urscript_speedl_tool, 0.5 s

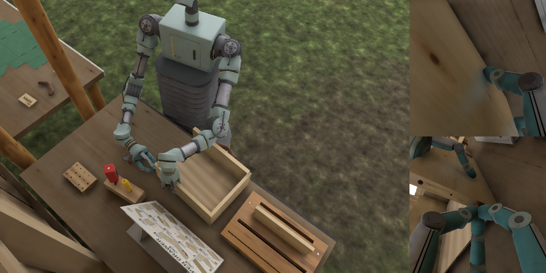R -231 1337 624, 72 17 -67, -13 99 11, 1, tips 0 -8 146, 7 4 146, -8 5 146. L -137 1333 541, -1 100 -1, -68 -2 -73, 8, tips 0 15 145, 5 -9 143, -4 -9 143. Base. Camera 2141, 2 86 52, 100 -2 0

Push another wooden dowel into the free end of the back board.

speedl(in_tool([0.001, -0.002, 0.014, 0.00, 0.00, 0.00]), a=5) # right
rq_move(255) # right
set_thumb([0.000, 0.000, 0.000]) # right
set_index([0.000, 0.000, 0.000]) # right
set_middle([0.000, 0.000, 0.000]) # right
speedl(in_tool([0.000, 0.000, 0.000, 0.00, 0.00, 0.00]), a=5) # left
rq_move(163) # left
set_thumb([0.000, 0.000, 0.000]) # left
set_index([0.000, 0.000, 0.000]) # left
set_middle([0.000, 0.000, 0.000]) # left
set_base([0.000, 0.000, 0.000])
